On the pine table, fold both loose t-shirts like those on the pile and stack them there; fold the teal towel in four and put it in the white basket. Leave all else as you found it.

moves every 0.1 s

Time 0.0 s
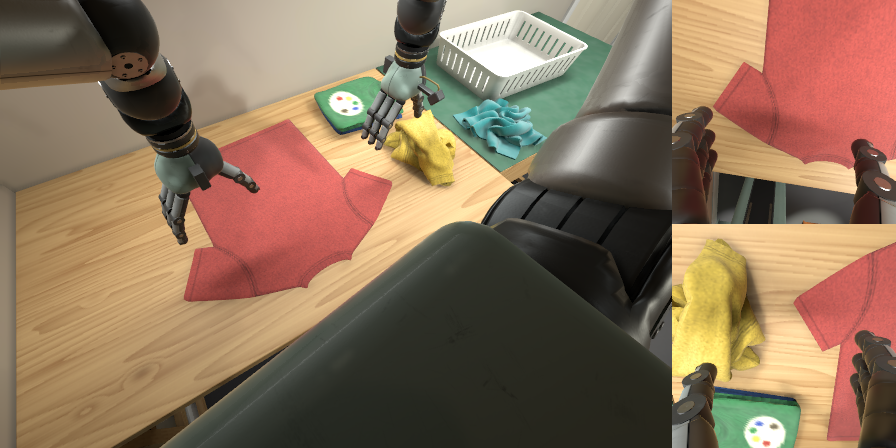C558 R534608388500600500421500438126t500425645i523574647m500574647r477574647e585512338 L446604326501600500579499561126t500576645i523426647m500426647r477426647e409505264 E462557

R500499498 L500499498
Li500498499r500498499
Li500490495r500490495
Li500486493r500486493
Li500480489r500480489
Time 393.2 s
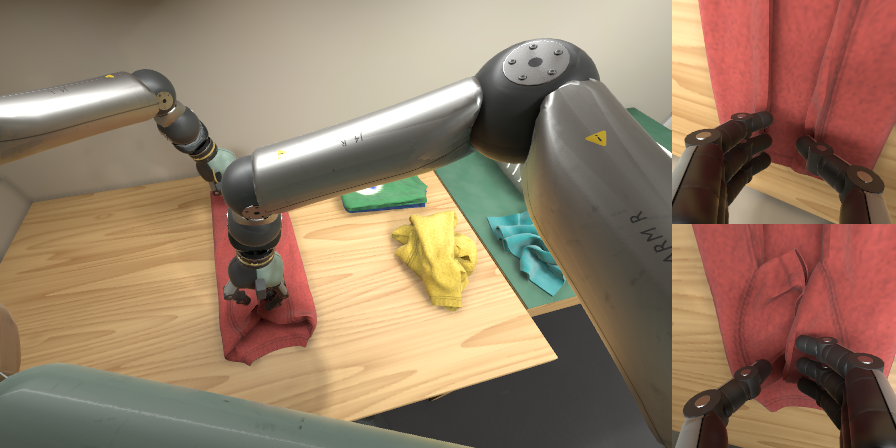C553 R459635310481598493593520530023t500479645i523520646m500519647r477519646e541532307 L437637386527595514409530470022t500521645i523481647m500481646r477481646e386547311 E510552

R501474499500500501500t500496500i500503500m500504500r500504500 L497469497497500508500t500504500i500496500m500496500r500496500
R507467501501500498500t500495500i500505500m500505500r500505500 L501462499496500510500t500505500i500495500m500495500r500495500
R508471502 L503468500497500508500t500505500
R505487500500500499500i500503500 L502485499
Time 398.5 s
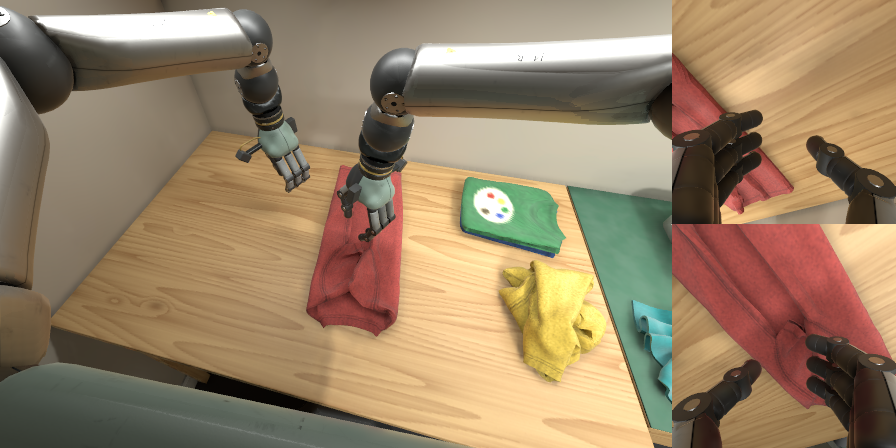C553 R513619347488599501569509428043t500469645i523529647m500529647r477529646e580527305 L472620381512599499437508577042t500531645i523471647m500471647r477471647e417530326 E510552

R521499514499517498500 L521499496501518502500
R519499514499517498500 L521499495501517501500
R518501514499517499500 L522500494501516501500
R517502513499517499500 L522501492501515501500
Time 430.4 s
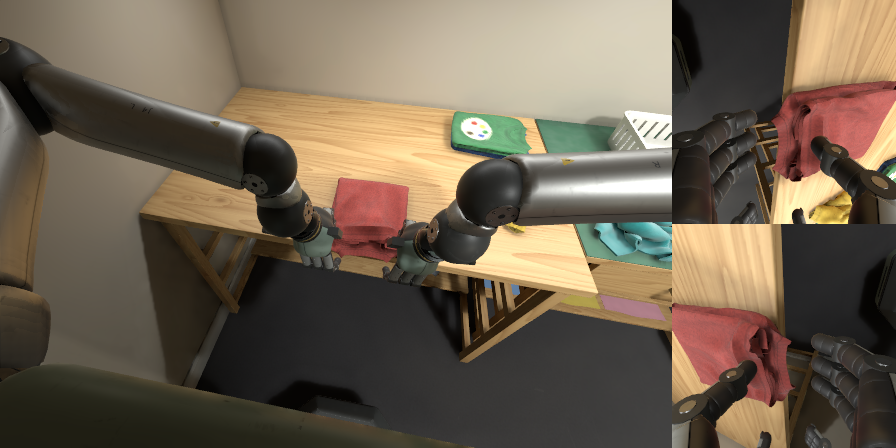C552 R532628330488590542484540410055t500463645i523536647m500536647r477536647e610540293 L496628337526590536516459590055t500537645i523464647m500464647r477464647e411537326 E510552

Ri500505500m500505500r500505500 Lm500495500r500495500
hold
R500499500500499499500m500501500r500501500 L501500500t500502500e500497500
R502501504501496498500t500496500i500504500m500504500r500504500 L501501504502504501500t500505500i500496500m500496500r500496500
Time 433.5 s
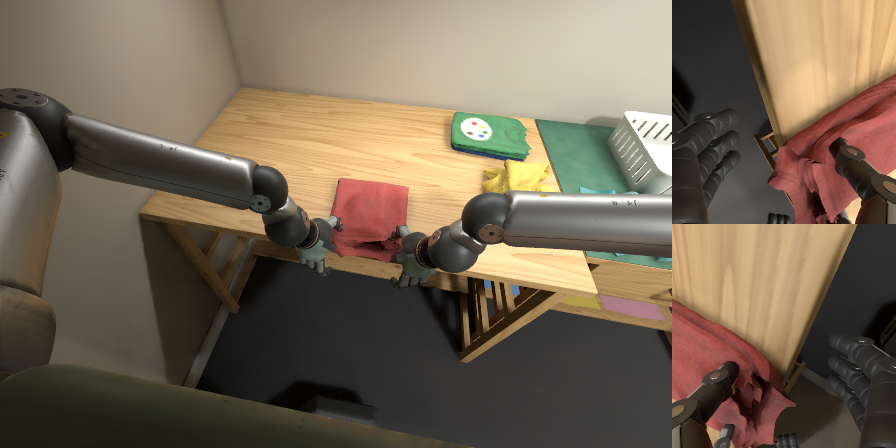C552 R537647340485587546515548414086t500447645i523551647m500551647r477551647e615554289 L496648348530587538544452576085t500552645i523450647m500450647r477449647e406550325 E510552

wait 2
L500500499
hold
Lt500501499
R500500499 L500500499
R500501499500500499500 L500501499
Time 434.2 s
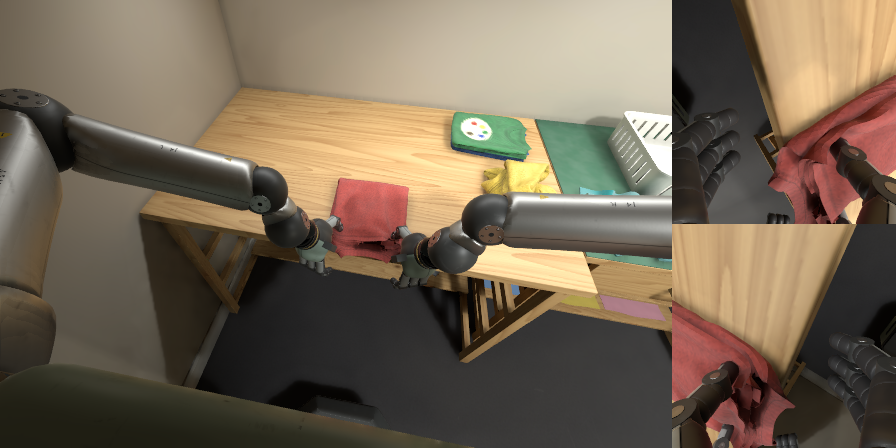C552 R538648340485587547515549414086t500447645i523551647m500551647r477551647e615555288 L496648348530587538543451576086t500553645i523450647m500450647r477449647e406551325 E510552

R500501497 L500501497
R499500495 L499500494t500499500
R499500493e499498501 L499500493500501501500
R498500492t500502500 L499500493
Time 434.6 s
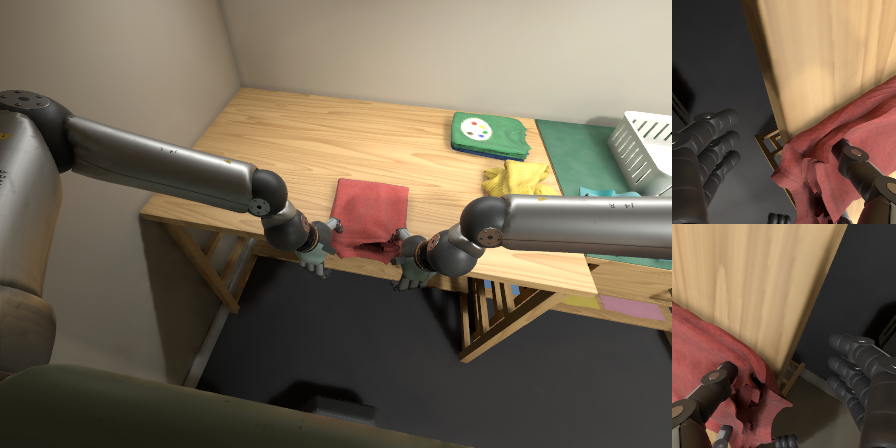C552 R537649339486587547515548414087t500446645i523551647m500551647r477551647e615555289 L496649346530587538544452576087t500554644i523450647m500450647r477449647e406551325 E510552

R498499492 L499499492500500500500t500498501
R499500493t500504500i500498500m500499500r500499500 L499499492t500496501i500502500m500501500r500502500
R499500496502499500500t500505500i500499500 L500500496502500499500t500495501i500501500r500501500
R499500500504500501500t500508500i500497500m500497500r500497500 L501500500504500498500t500492501i500503500m500503500r500503500
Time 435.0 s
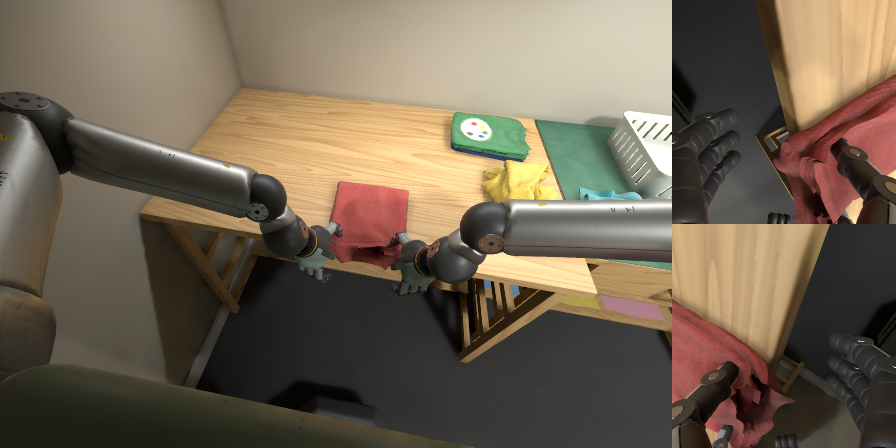C552 R537649336485587548515550415085t500447645i523550647m500550647r477550647e615555288 L496649344531587539544450575085t500553645i523450647m500450647r477450647e406552325 E510552

R499501502505500501500t500503500 L501501501505500498500t500497500m500502500
R500501502506500501500t500501500i500499500m500499500r500499500 L501501501505500497500t500499500i500501500m500500499r500501500
R500500501t500505500i500497500m500498500r500498500 L501500501t500495500i500503500m500502500r500503500
R499498501t500502500m500497500r500497500 L501499501t500498500m500503500
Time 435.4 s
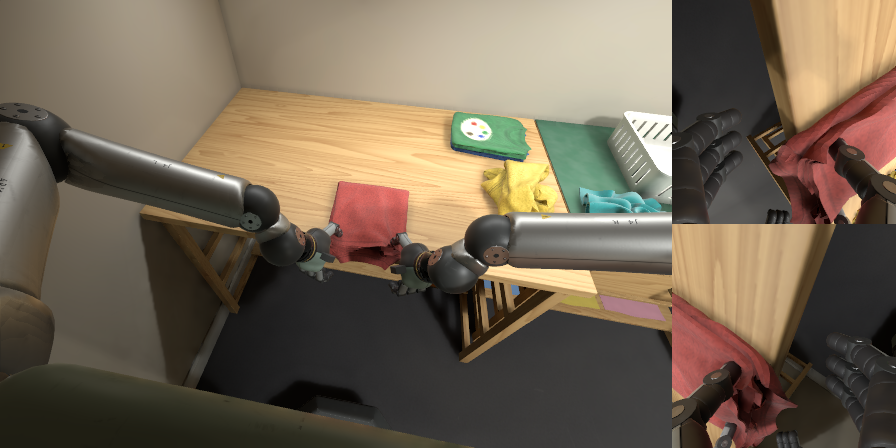C552 R537649337484583553515555418081t500450645i523548647m500548647r477548647e617557287 L496649345534583545542444572082t500551645i523452647m500452646r477452647e404554323 E510552

R499498502t500504500i500495500m500495500r500495500 L502498502t500496500i500505500m500505500r500505500
R499498502t500503500i500495500m500495500r500495500 L501498502t500496500i500505500m500505500r500505500
R499498502t500503500i500495500m500495500r500495500 L501498501i500505500m500505500r500505500
R500498501t500504500i500495500m500495500r500495500 L501498501t500496500i500505500m500505500r500505500
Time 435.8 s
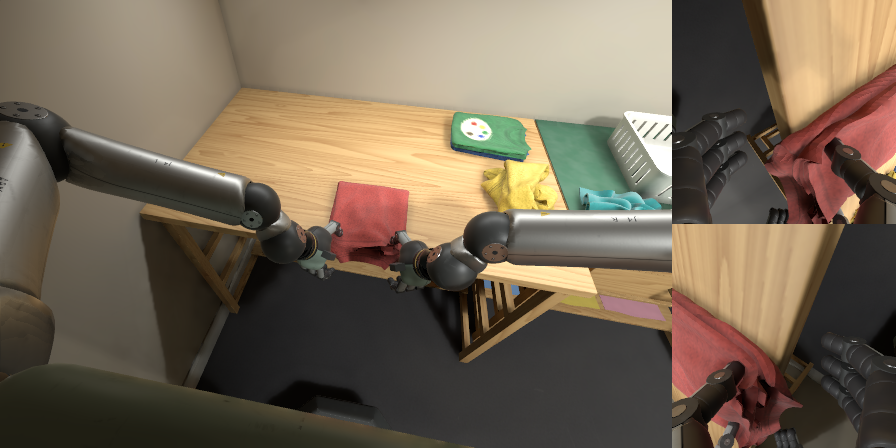C552 R536648339484583554515556418072t500453645i523543647m500543647r477543647e617557287 L497648346534583545542444572072t500547645i523458647m500457647r477457647e404554324 E510552

R500498501i500495500m500495500r500495500 L501498501i500505500m500505500r500505500
R500498501t500504500i500495500m500495500r500495500 L501498501t500496500i500505500m500505500r500505500
R499497502497500500500t500505500i500495500m500495500r500495500 L501497501498500501500t500495500i500504500m500505500r500505500
R499496502494500499500t500505500i500495500m500495500r500495500 L501496501495500503500t500495500i500505500m500505500r500505500
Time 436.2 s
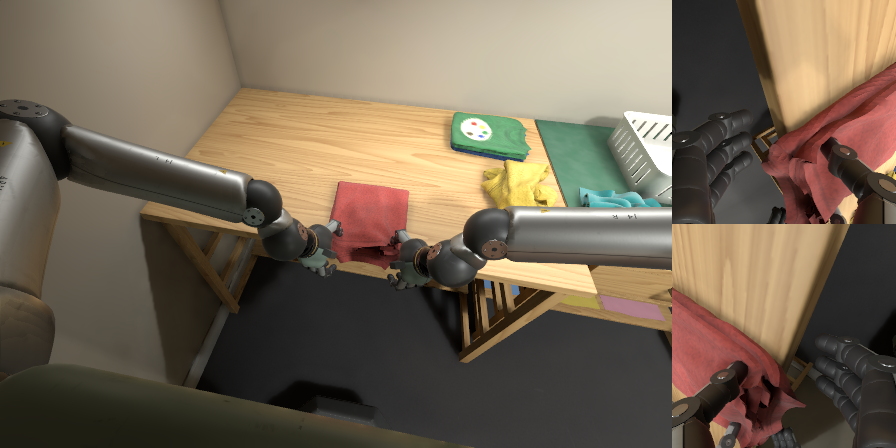C552 R536648339484583553515555418065t500456645i523538647m500538647r477538647e616556288 L497648346534583544542445572065t500544645i523462647m500462647r477462647e405553324 E510552

R499495502493500498500t500505500i500496500m500495500r500495500 L501495501493500504500t500495500i500504500m500505500r500504500
R500495501492500498500t500505500i500495500m500495500r500495500 L501495501492500505500t500495500i500505500m500505500r500505500
R500495501491500498500t500505500m500496500r500496500 L501495501492500505500t500495500i500504500m500504500
R500495501491500498500t500505500i500495500m500495500r500495500 L501495501492500505500t500495500i500505500m500505500r500505500
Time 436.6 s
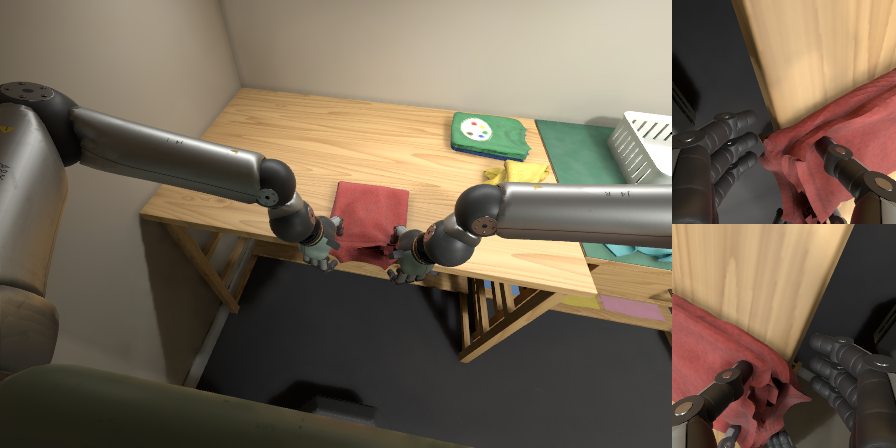C552 R536646340486590542516544411053t500461645i523532647m500532647r477532647e612552291 L497646347528590534546457578053t500539645i523468647m500468647r477468647e410549326 E510552

R500496501491500498500t500505500 L501495501492500505500t500495500
R499496502490500499500t500505500i500495500m500495500r500495500 L501495502492499505500t500495500i500504500m500505500r500505500
R499495502491500499500t500505500 L501496502492499505500t500495500i500504500
R500495502491500498500t500506500i500496500m500496500r500496500 L502496502492500505500t500495500i500505500m500504500r500504500
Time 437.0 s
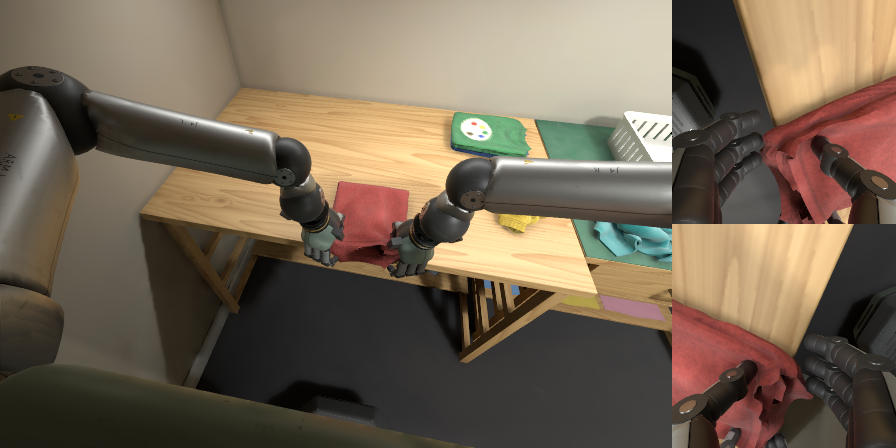C552 R536644341488595529517531406044t500466645i523527647m500527647r477527647e608549294 L498644348521595523548470582045t500535645i523472647m500472647r477473647e415545328 E510552

R500497502491500498500i500496500m500497500r500497500 L502496502492500504500t500495500m500504500r500504500
R499497503491500498500t500505500i500496500m500496500r500496500 L501496502492500504500t500495500i500504500m500504500r500504500
R499497502493500498500t500505500i500499500m500496500r500496500 L501497501494500504500t500495500i500503500m500504500r500504500
R499497502495500499500t500506500m500495500r500495500 L501498501496500503500t500494500i500504500m500504500r500504500
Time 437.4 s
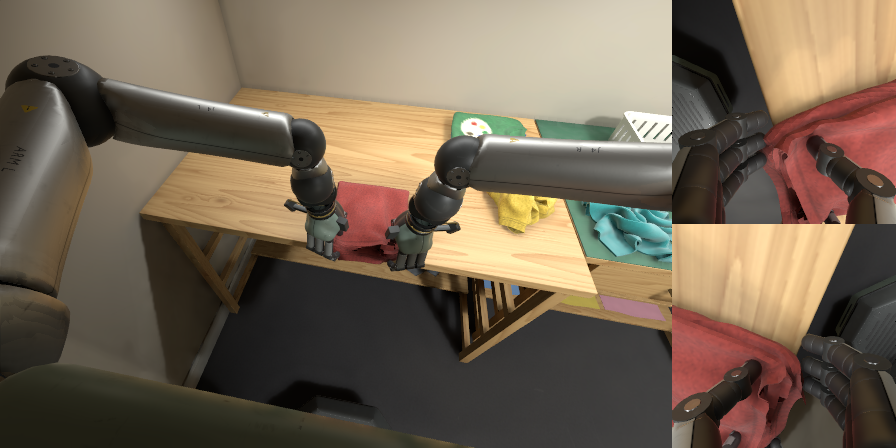C552 R536643342490598518517519403037t500469645i523525647m500524647r477524647e603547298 L498643349516598513549481585037t500531645i523476647m500476647r477476647e421543329 E510552

R499498502498500500500 L502499501t500494500i500504500m500504500r500504500
R500500501501500500500t500505500m500496500r500496500 L501499501501500499500t500494500i500505500m500505500r500504500
R500500501503500500500t500505500m500496500r500496500 L501500500502500499500t500494500r500504500e501498500
R500500502503500500500t500505500m500495500r500495500 L501500501502500499500t500494500i500501500m500504500r500504500
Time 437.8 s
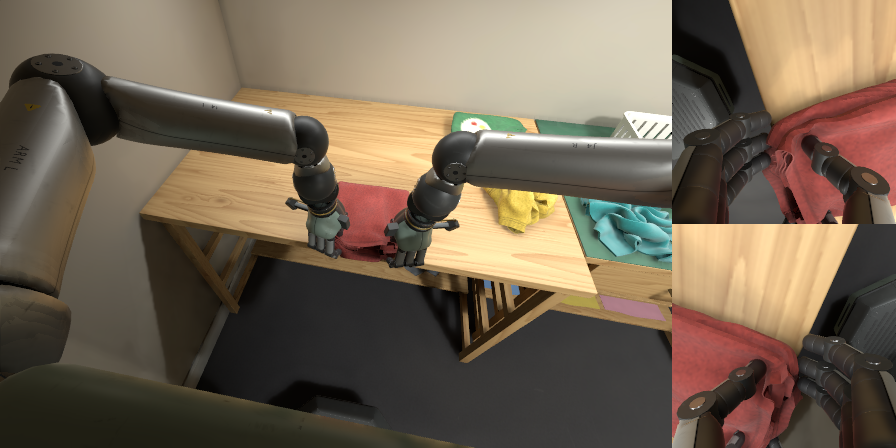C552 R535643343491598516517517403028t500474645i523526647m500520647r477520647e603547298 L499643349515598512549482585028t500526645i523479647m500481647r477481647e422543330 E510552

R500501502503500501500t500505500i500499500 L501500502503500498500t500494499m500504500r500504500
R500501502504500501500t500505500m500496500r500495500e503500498 L501500503504500498500t500493499m500505500r500505500
R500501503505500501500t500506500i500499500m500496500e503498498 L501501502504500498500
R499502503505500501500t500506500m500495500r500495500 L501501503504500497500t500494500i500503499m500505500r500504500
